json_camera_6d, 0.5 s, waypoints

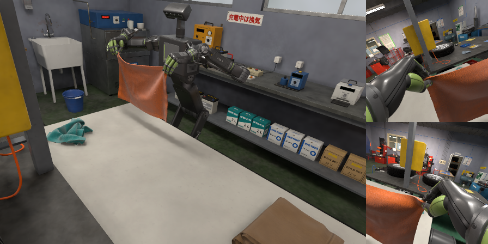R -426 -445 1460, 2 98 -20, -57 -15 -81, 0, tips 16 37 122, 22 48 125, 5 43 123, -12 47 122, -28 84 110. L -91 -273 1191, -64 70 31, 57 16 80, 0, tips 16 -38 124, 22 -51 126, 4 -49 126, -13 -47 122, -28 -49 109. Base. Camera 1549, 8 -88 -47
{"right": {"position": [-0.426, -0.445, 1.460], "rotation": [0.821, -0.133, -0.556, -0.571, -0.153, -0.806], "gripper": 0.000, "thumb": [0.016, 0.037, 0.122], "index": [0.022, 0.048, 0.125], "middle": [0.005, 0.043, 0.123], "ring": [-0.012, 0.047, 0.122], "little": [-0.028, 0.084, 0.110]}, "left": {"position": [-0.091, -0.273, 1.191], "rotation": [-0.513, -0.695, 0.504, 0.572, 0.162, 0.804], "gripper": 0.000, "thumb": [0.016, -0.038, 0.124], "index": [0.022, -0.051, 0.126], "middle": [0.004, -0.049, 0.126], "ring": [-0.013, -0.047, 0.122], "little": [-0.028, -0.049, 0.109]}, "base": [0.000, 0.000, 0.000]}

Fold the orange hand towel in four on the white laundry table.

{"right": {"position": [-0.454, -0.455, 1.511], "rotation": [0.777, -0.140, -0.613, -0.621, -0.020, -0.783], "gripper": 0.000, "thumb": [0.021, 0.073, 0.102], "index": [0.017, 0.023, 0.111], "middle": [0.005, 0.034, 0.118], "ring": [-0.012, 0.048, 0.122], "little": [-0.028, 0.084, 0.110]}, "left": {"position": [-0.115, -0.281, 1.237], "rotation": [-0.518, -0.731, 0.444, 0.624, 0.032, 0.780], "gripper": 0.000, "thumb": [0.022, -0.082, 0.097], "index": [0.018, -0.023, 0.111], "middle": [0.005, -0.035, 0.117], "ring": [-0.013, -0.047, 0.122], "little": [-0.028, -0.049, 0.109]}, "base": [0.000, -0.001, 0.000]}
